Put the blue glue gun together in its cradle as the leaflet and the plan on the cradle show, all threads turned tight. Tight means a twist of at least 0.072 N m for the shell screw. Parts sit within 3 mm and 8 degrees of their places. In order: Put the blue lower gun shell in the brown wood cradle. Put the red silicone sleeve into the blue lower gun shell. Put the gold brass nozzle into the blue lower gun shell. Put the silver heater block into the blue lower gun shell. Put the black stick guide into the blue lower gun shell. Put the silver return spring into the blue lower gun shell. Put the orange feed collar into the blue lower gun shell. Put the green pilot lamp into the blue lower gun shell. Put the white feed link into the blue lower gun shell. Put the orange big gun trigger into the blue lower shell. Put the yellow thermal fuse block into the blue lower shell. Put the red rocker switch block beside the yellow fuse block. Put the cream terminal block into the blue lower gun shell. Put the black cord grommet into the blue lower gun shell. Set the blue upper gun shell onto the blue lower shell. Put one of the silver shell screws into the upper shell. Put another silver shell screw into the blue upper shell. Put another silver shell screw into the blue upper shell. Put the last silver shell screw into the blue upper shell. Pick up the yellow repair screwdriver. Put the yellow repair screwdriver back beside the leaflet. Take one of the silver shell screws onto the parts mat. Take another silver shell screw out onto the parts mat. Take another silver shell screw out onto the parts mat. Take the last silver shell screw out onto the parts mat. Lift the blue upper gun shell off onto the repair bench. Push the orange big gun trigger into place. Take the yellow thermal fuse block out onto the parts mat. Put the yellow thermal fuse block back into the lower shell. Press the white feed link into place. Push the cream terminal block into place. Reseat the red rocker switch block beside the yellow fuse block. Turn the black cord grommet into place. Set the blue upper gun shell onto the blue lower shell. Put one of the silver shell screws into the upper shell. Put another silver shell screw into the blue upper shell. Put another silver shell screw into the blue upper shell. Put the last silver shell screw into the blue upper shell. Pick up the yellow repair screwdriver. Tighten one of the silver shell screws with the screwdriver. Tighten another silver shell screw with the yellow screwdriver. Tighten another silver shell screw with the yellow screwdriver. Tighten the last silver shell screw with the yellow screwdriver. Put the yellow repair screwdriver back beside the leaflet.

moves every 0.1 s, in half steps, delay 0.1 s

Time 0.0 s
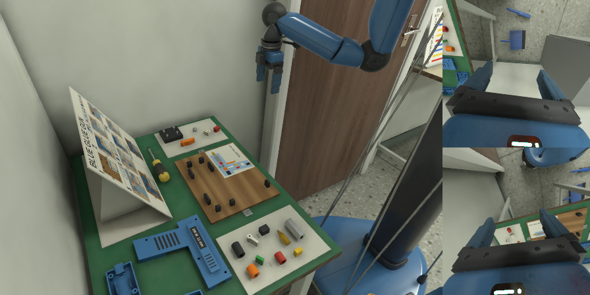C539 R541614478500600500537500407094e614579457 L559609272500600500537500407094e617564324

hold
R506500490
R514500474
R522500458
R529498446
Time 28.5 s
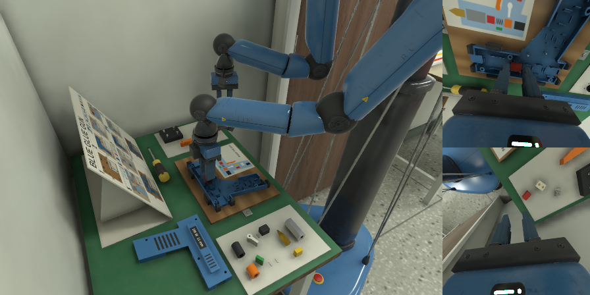C539 R503639485500600500401500490028e581594477 L490651406500600500547500412028e567586388

L573480427
L579494421
L581502421
L581502421
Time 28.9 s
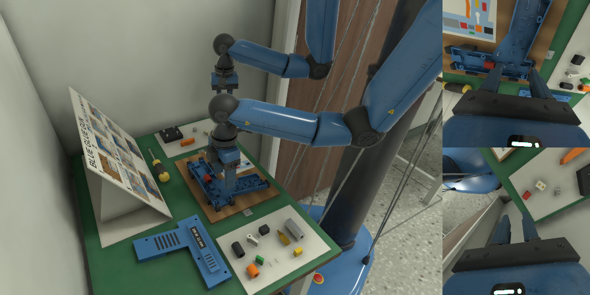C539 R503639485500600500401500490028e581595477 L504646392500600500547500412057e583593381

L579500421
L579500421
L579502421
L579502423
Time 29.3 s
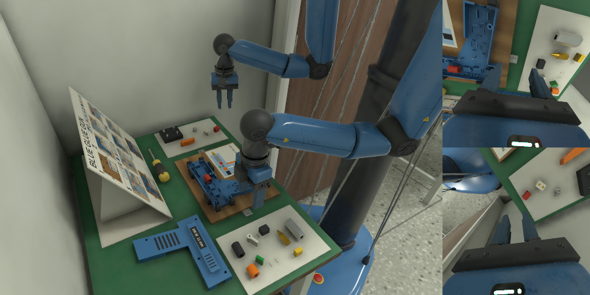C539 R503639485500600500401500490028e581594477 L522646374500600500547500412057e602596378

L575510427
L565520437
L542532460
L516538482
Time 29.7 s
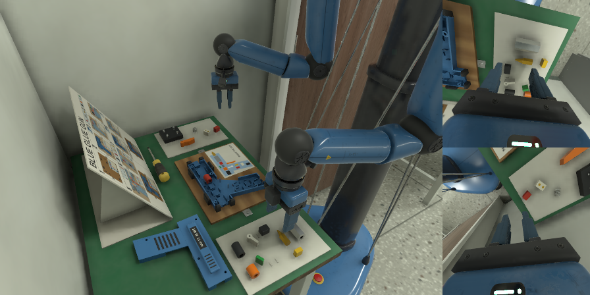C539 R503639485500600500401500490028e581595477 L538648359500600500547500412057e615595381

L504526494
hold
hold
hold
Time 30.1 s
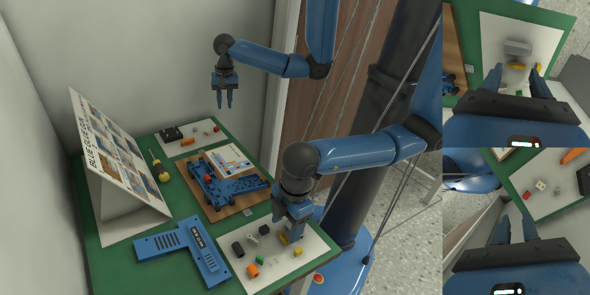C539 R503639485500600500401500490028e581594477 L541653356500600500547500412057e616595382

hold
hold
hold
L500516502
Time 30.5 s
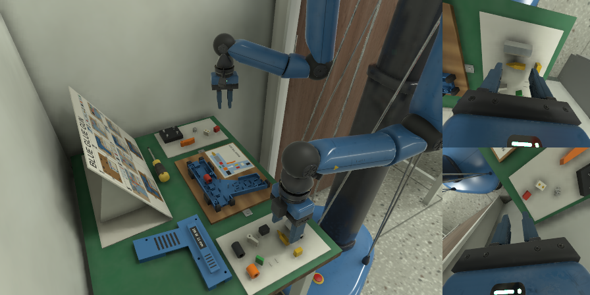C539 R503639485500600500401500490028e581594477 L541653356500600500547500412057e616595382

L500532502
L502536502
L500532500
L500518500
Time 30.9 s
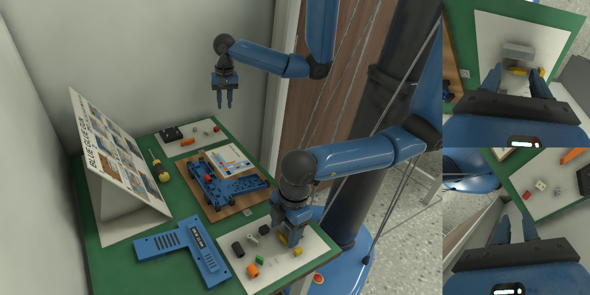C539 R503639485500600500401500490028e581594477 L541660357500600500547500412057e616595382

L500504500
hold
L500500500500500500480
hold
hold
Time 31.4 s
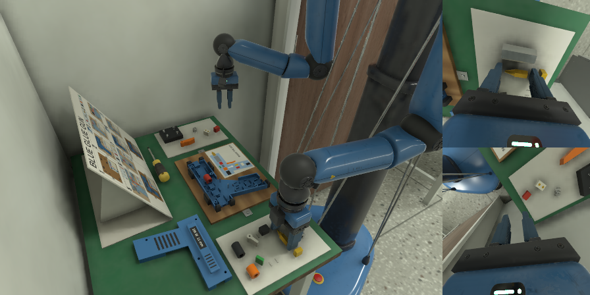C539 R503639485500600500401500490028e581594477 L541661357500600500547500412057e616595381

hold
hold
hold
hold
L500498500500500500490
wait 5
L502476500
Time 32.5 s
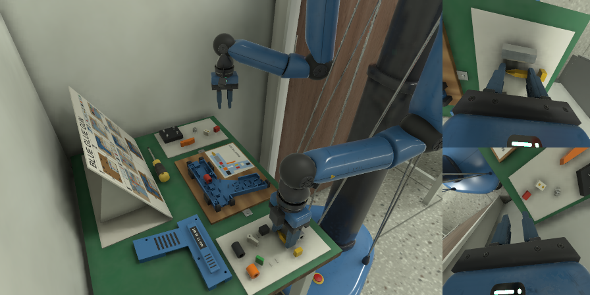C539 R503639485500600500401500490028e581594477 L541661357500600500547500412045e616595381

L498448504
L488432516
L472430532
L453456554
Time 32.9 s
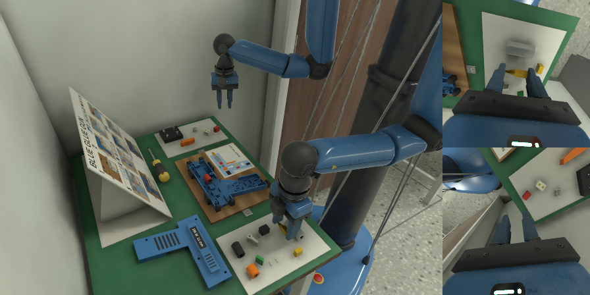C539 R503639485500600500401500490028e581594477 L539652358500600500547500412045e616595381

L437486573
L431498581
L429500581
L431500581
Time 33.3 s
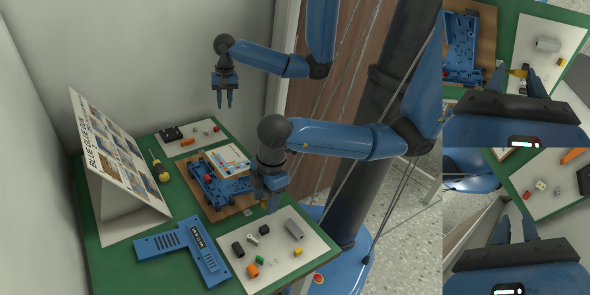C539 R503639485500600500401500490028e581595477 L527646373501600499547499412045e606596378

L431500583
L431500583
L429500581
L429500581
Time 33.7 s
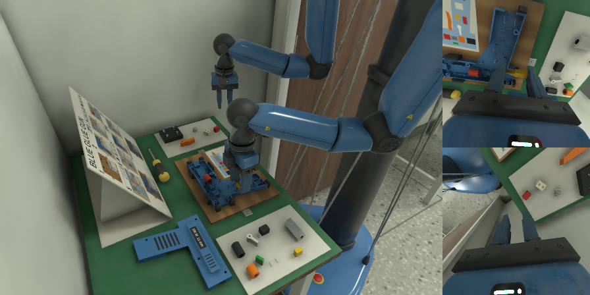C539 R503639485500600500401500490028e581594477 L511646391501600499547499412045e590594381

L431498581
L431498581
L431500581
L431498581
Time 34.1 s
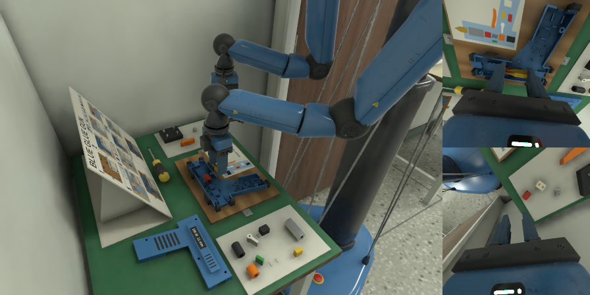C539 R503639485500600500401500490028e581594477 L495646409501600499547499412045e572588388

L433500579
L443518565
L456536548
L478542524
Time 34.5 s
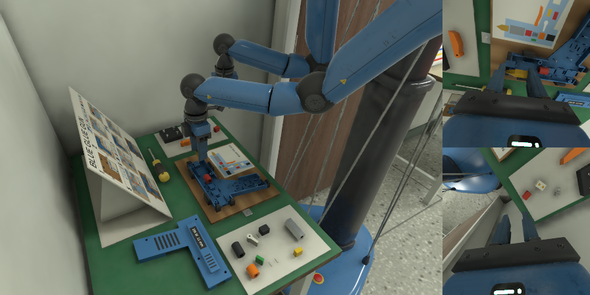C539 R503639485500600500401500490028e581594477 L481648426501600499547499412045e554577398

L494538506
L502524498
L500508498
hold
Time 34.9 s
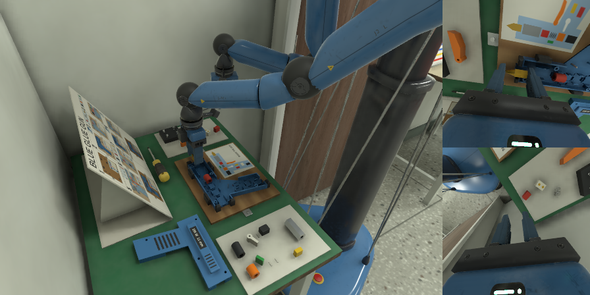C539 R503639485500600500401500490028e581594477 L478655429500600500547500412045e548571401

hold
hold
hold
hold
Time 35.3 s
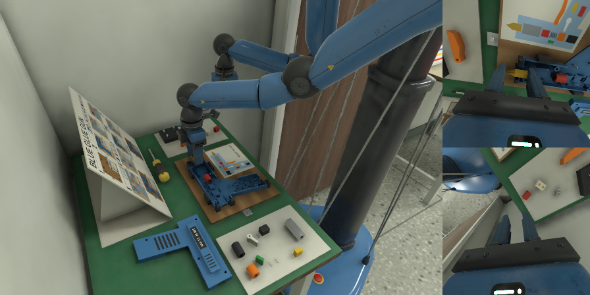C539 R503639485500600500401500490028e581594477 L478656429500600500547500412045e548571401

hold
L500502500
L500506502
L500506502
L502504498
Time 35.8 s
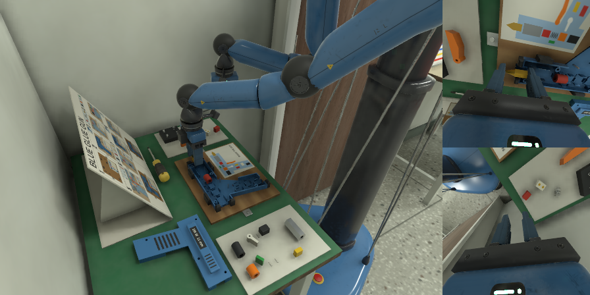C539 R503639485500600500401500490028e581594477 L478657429500600500547500412045e548570402

L502502498
L502502498
hold
L500500500
hold
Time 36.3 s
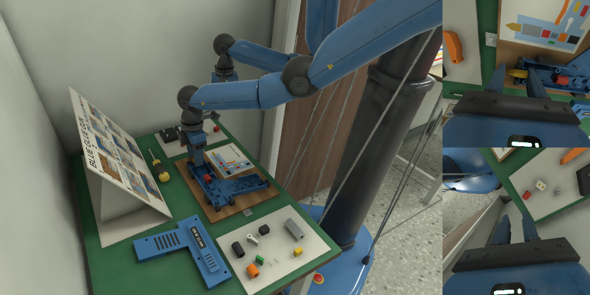C539 R503639485500600500401500490028e581594477 L478657429500600500547500412045e548570401

L500500500
hold
L500500500500500500510
L500500500500500500506
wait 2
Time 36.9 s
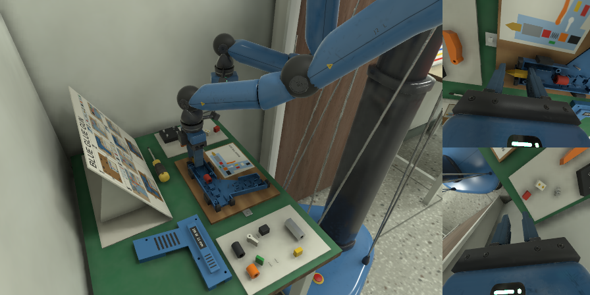C539 R503639485500600500401500490028e581594477 L478658429500600500547500412045e547570402

hold
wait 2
L500498500
hold
hold
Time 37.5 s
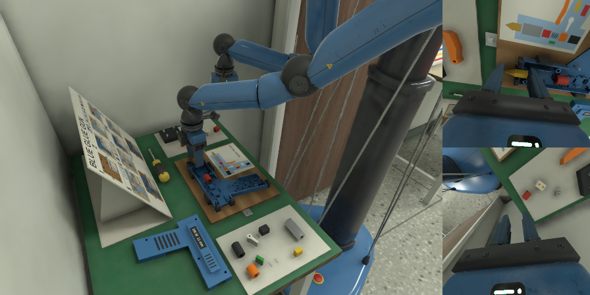C539 R503639485500600500401500490028e581594477 L478658429500600500547500412051e547570402

hold
L502472500
L506448496500498500488
L526448476500484500500
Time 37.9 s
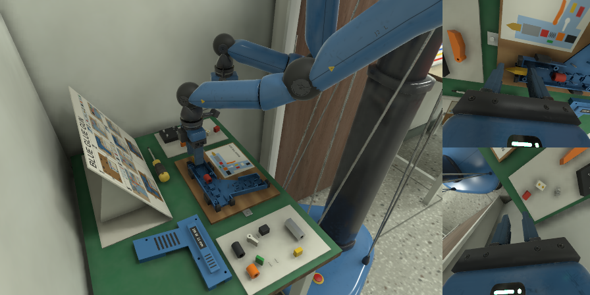C539 R503639485500600500401500490028e581594477 L478653429500600500547500412051e549571401

L550458452500468500500
L567476435500458500500
L577492425500452500500
L581500421500448498500
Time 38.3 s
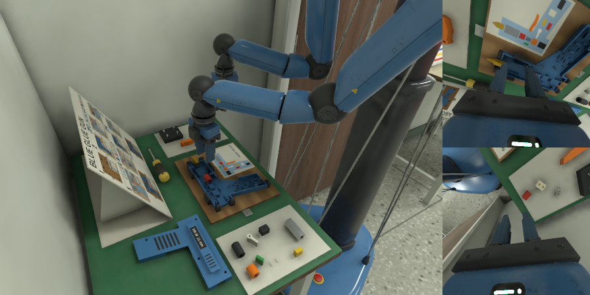C539 R503639485500600500401500490028e581595477 L490646418499600500568500426039e563583393

L581500421500448498500
L581500421500448500500
L581502421500446500500
L581502421500448498500
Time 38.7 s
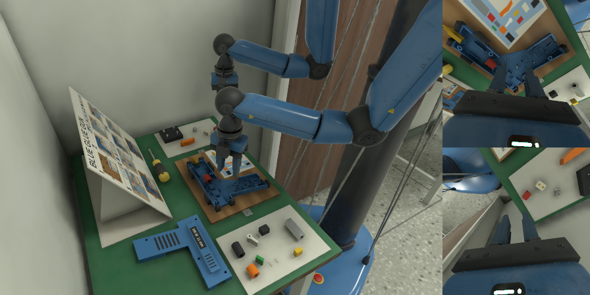C539 R503639485500600500401500490028e581595477 L508646400499600501591501459039e584593384

L581500421498448498500
L581500423498448498500
L581502423500448500500
L579502423500448500500
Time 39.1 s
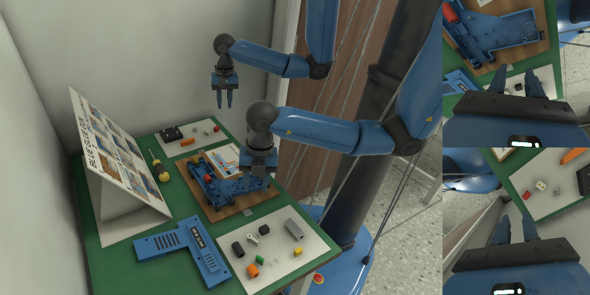C539 R503639485500600500401500490028e581594477 L526646383500600501600500498039e603596379

L579500423498450498500
L577504425498452498500
L573512429498452500500
L550524450498466500500
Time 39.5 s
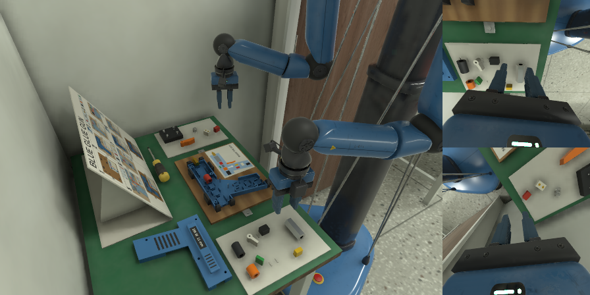C539 R503639485500600500401500490028e581594477 L543646367500600501593500536039e620595380

L524536474498484498500
L508528490
L502512498500500500500
hold
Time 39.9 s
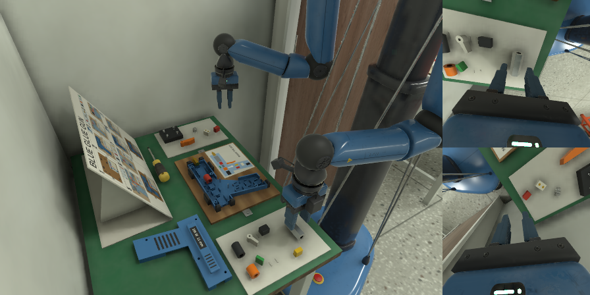C539 R503639485500600500401500490028e581595477 L549652361500600500588500547039e625594384

hold
hold
hold
hold
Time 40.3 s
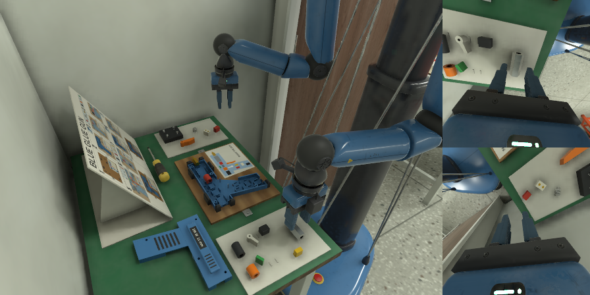C539 R503639485500600500401500490028e581594477 L549652361500600500589500546039e625593384

L498516502
L500532502
L500534502
L500530500
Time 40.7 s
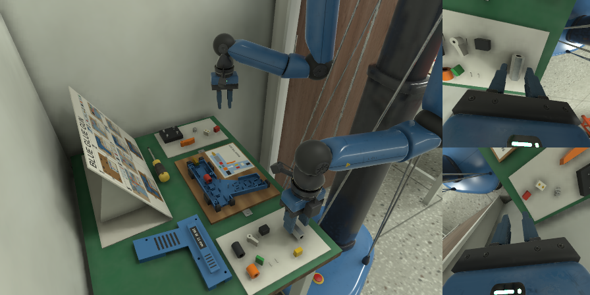C539 R503639485500600500401500490028e581595477 L549657362500600500589500546039e625594384

L500518500
hold
hold
L502500500500500500480
hold
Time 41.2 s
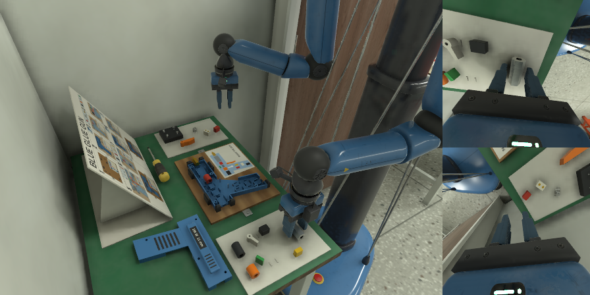C539 R503639485500600500401500490028e581594477 L549660362500600500589500546039e625594384

hold
hold
hold
hold
hold
L500500500500500500490
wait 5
L500474500
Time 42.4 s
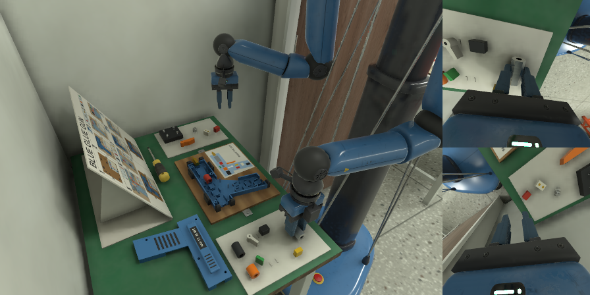C539 R503639485500600500401500490028e581594477 L549660362500600500589500546025e625594384

L496448502
L482436516
L462436532
L442460549498500498500
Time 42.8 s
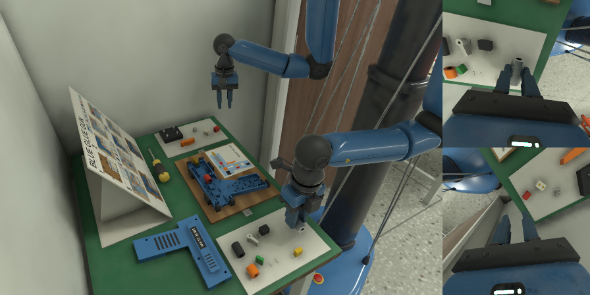C539 R503639485500600500401500490028e581595477 L547651363500600500589500547025e625594383

L425486563
L419498569
L419500569498500500500
L419500569
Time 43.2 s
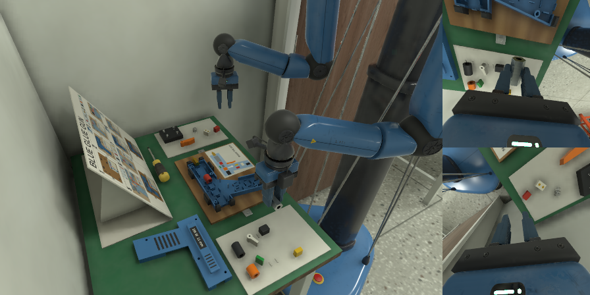C539 R503639485500600500401500490028e581595477 L532646376501600499589500546025e611596378

L421500569500498500500
L421500569500498500500
L419500569498500500500
L419498569
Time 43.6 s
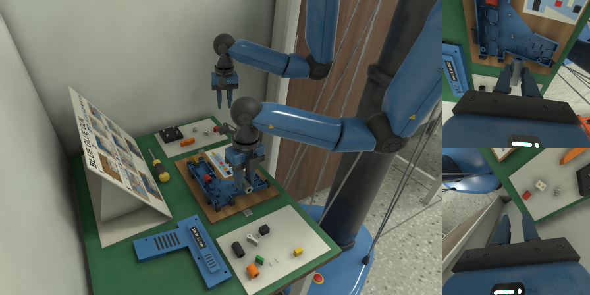C539 R503639485500600500401500490028e581594477 L514646391502600497588500547025e592594381

L419498569500500500500
L419498567500500498500
L423500567
L435516557498500500500
